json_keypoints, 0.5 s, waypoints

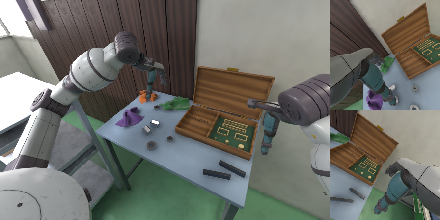R 717 -289 1136, 0 0 -100, 100 1 0, 117, tips 21 -11 153, 30 127 154, 6 127 154. L 764 192 1180, 0 0 -100, -100 0 0, 119, tips 22 14 152, 30 -130 154, 6 -130 154. Base. Camera 239 -205 1554, 65 45 -61, 52 -85 -8
{"right": {"points": [717.4, -289.2, 1256.4, 648.5, -289.9, 1136.5, 786.0, -288.7, 1136.4], "thumb": [21.4, -10.9, 152.6], "index": [29.9, 126.5, 154.5], "middle": [5.7, 127.4, 154.5]}, "left": {"points": [764.1, 192.1, 1300.1, 694.6, 192.1, 1180.1, 833.6, 192.1, 1180.1], "thumb": [21.5, 13.6, 151.9], "index": [29.9, -129.6, 153.6], "middle": [5.8, -130.1, 154.5]}, "base": [0.0, 0.0, 0.000]}

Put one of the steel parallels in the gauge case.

{"right": {"points": [702.3, -259.9, 1212.3, 652.8, -263.3, 1092.5, 751.3, -255.5, 1092.2], "thumb": [21.6, 9.9, 153.5], "index": [29.8, 106.2, 154.7], "middle": [5.8, 106.6, 154.4]}, "left": {"points": [764.6, 192.1, 1299.7, 695.0, 192.0, 1179.7, 834.0, 192.1, 1179.7]}, "base": [0.1, 0.0, 0.000]}
